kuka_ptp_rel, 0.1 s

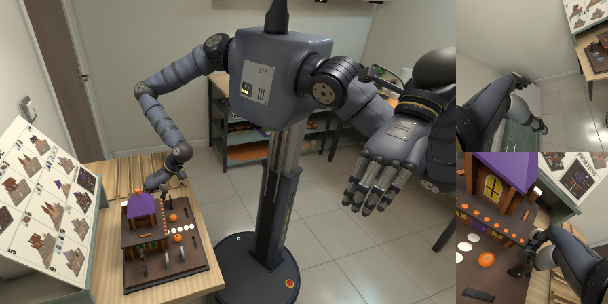R joints 55 39 -108 112 11 -86 122, 421 -170 57, 3 0 -100, 90 -44 2, 7, tips 15 36 124, 24 57 126, 7 58 125, -11 43 56, -22 42 51. L joints -22 56 73 139 86 -109 18, 288 426 438, 0 0 -100, -100 0 0, 96, tips 15 12 123, 21 -106 124, 4 -106 125, -13 -107 122, -28 -104 102. Torso joints 889. Base. Camera 720 514 731, -58 -61 -54, -73 68 3

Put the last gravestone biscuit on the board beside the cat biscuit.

R: PTP_REL {A1 0.74, A2 0.43, A3 0.41, A4 1.24, A5 0.75, A6 -0.77, A7 -0.49}
R: GRIP(18.7)
R: SET_thumb({thumb_x 0.0, thumb_y -4.5, thumb_z -0.1})
R: SET_index({index_x 0.0, index_y 4.8, index_z -0.1})
R: SET_middle({middle_x 0.2, middle_y 3.8, middle_z -0.1})
R: SET_ring({ring_x 0.2, ring_y -2.3, ring_z 2.1})
